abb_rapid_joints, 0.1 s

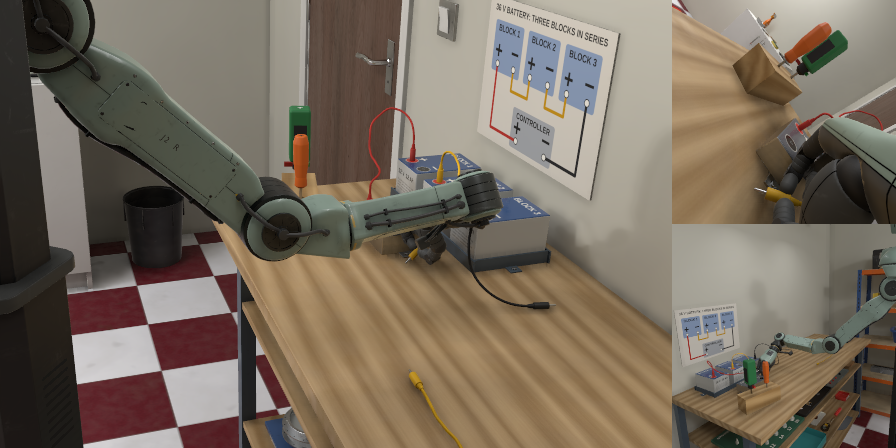R joints 49 39 57 55 -89 -103, 639 -359 866, 39 3 -92, 58 77 27, 0, tips 22 42 128, 25 65 130, 8 52 79, -14 49 71. Torso joints 636. Base. Camera -733 -627 1530, 87 27 -40, 32 -95 4
MoveAbsJ [48.8,38.5,56.7,54.7,-88.8,-103.3], vmax, fine, tool0;
g_MoveTo 0.0;
Set_thumb [21.8,42.3,128.1];
Set_index [25.3,65.4,129.8];
Set_middle [8.5,52.1,79.2];
Set_ring [-13.6,49.3,70.9];
Set_torso [636.0];
Set_base [0.0,0.0,0.0];

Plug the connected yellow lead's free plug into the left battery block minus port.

MoveAbsJ [48.6,35.6,64.9,53.6,-89.2,-99.8], vmax, fine, tool0;
g_MoveTo 0.1;
Set_thumb [25.0,63.7,115.7];
Set_index [28.9,46.2,117.2];
Set_middle [8.4,52.6,77.6];
Set_ring [-13.6,50.2,68.3];
